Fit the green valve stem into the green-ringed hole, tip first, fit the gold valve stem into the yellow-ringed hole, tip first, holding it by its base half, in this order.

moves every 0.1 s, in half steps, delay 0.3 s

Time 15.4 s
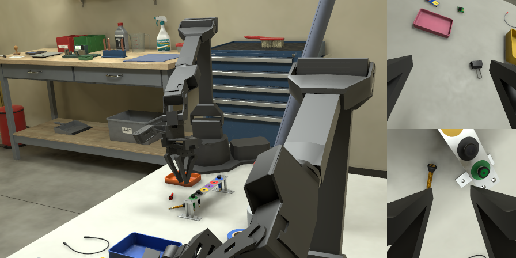C516 R487624548501597477541479411032 L478595376432558544537475590066

R494538502
R498526500
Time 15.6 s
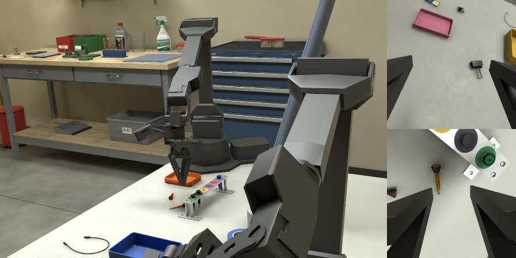C516 R486626550496597478519479404032 L478595376432558544537475590066

hold
hold
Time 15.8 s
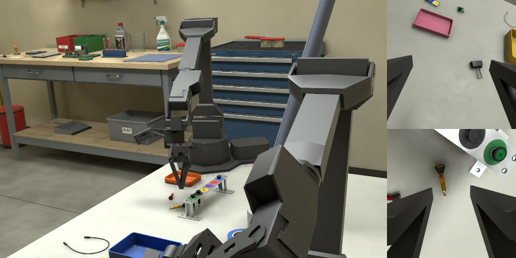C516 R485629550495597478514479403032 L478595376432558544537475590066

hold
R504518500498496498490
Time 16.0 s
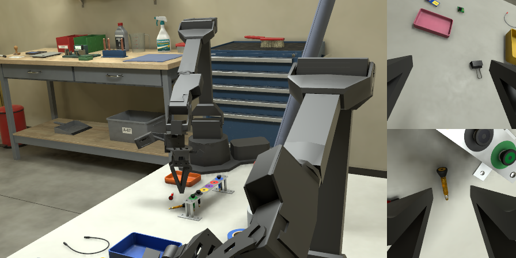C516 R485632550495597478514479403032 L478595376432558544537475590066

R510536502498492494488
R514546502500490494500
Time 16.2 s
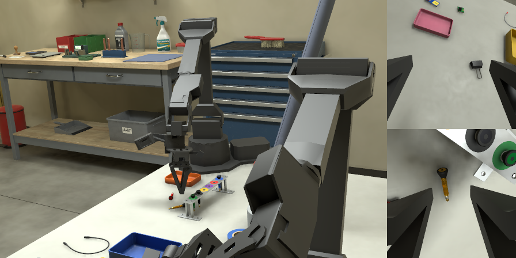C516 R485632550495597478514479403032 L478595376432558544537475590066

R512542500
R508534500498498498500
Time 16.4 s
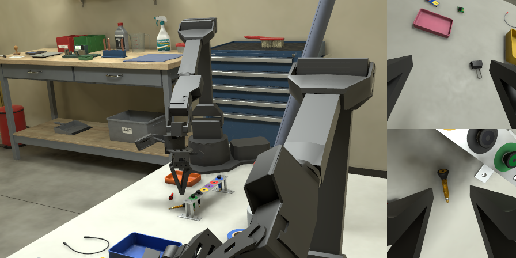C516 R486633550495597478516479404027 L478595376432558544537475590066

R506526498
R504516498
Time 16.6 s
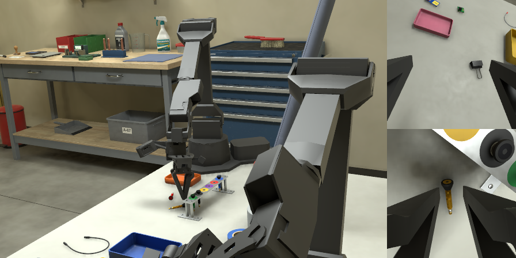C516 R487637551498598478518479404020 L478595376432558544537475590066

hold
hold
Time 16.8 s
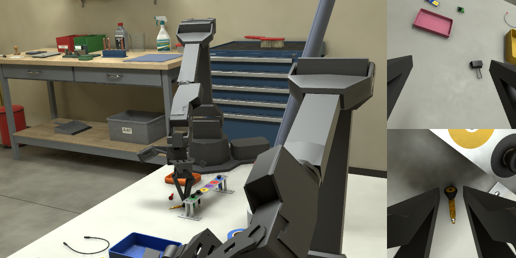C516 R487641551499597478518478404020 L478595376432558544537475590066

hold
R502500498500500500480
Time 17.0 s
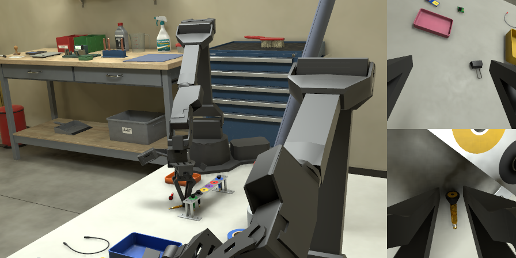C516 R487641551499597477518478404020 L478595376432558544537475590066

hold
R502500496
hold
